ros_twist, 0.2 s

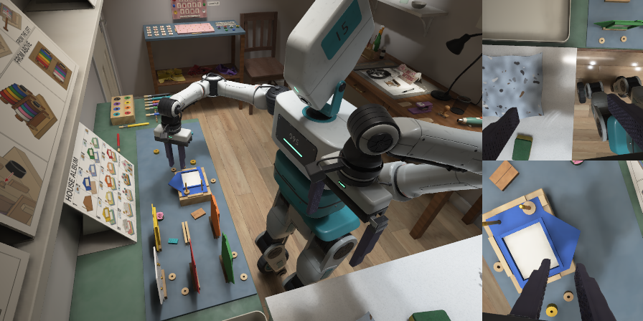R 443 -323 123, 0 0 -100, 75 -66 1, 36. L 287 334 403, 0 0 -100, 0 -100 0, 128. Base. Camera 634 570 912, -36 -67 -65, -89 45 3

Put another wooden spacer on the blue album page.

right_twist: {linear: {x: -0.002, y: -0.196, z: -0.085}, angular: {x: 0.01, y: 0.00, z: -0.51}}
right_gripper: {position: 0.036}
left_twist: {linear: {x: 0.000, y: 0.000, z: 0.000}, angular: {x: 0.00, y: 0.00, z: 0.00}}
left_gripper: {position: 0.128}
cmd_vel: {linear: {x: 0.000, y: 0.000}, angular: {z: 0.00}}
